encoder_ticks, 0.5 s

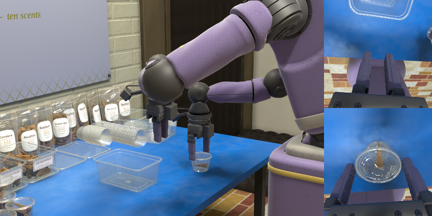R joints 47 13 -39 75 26 -88 32, 425 -92 53, 0 0 -100, 0 -100 0, 68. L joints 69 42 -66 106 -122 84 -120, 416 109 160, 9 -12 -99, 3 -99 12, 18. Torso joints 39. Camera -245 1000 491, 58 -78 -23, -81 -59 -2
2582,2197,1600,2897,2343,1041,2415,68,2831,2522,1293,3257,665,3000,677,18,39

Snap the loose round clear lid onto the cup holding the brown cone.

2584,2195,1600,2895,2343,1040,2416,63,2831,2522,1293,3256,665,2999,677,18,39
